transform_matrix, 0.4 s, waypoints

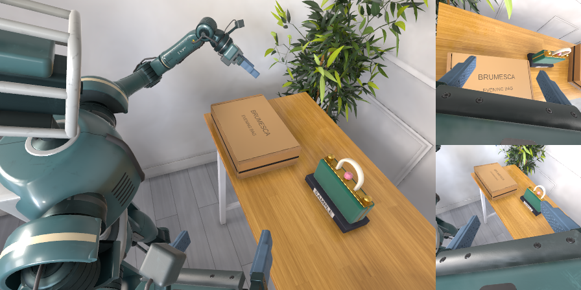R 310 -284 441, 49 75 -46, 87 -35 36, 110. L 562 352 298, 71 -32 -63, -16 -94 30, 110. Base. Camera 285 -415 777, 12 67 -73, 98 -21 -2
right matrix: -0.112 0.866 0.487 0.310 0.570 -0.346 0.745 -0.284 0.814 0.361 -0.455 0.441; gripper: 0.110
left matrix: 0.686 -0.159 0.710 0.562 0.113 -0.941 -0.320 0.352 0.719 0.300 -0.627 0.298; gripper: 0.110
base: 0.000 0.000 0.000

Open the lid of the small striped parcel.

right matrix: -0.112 0.866 0.487 0.310 0.570 -0.345 0.746 -0.284 0.814 0.361 -0.455 0.442
left matrix: 0.732 0.096 0.674 0.645 0.101 -0.994 0.032 0.295 0.674 0.045 -0.738 0.163
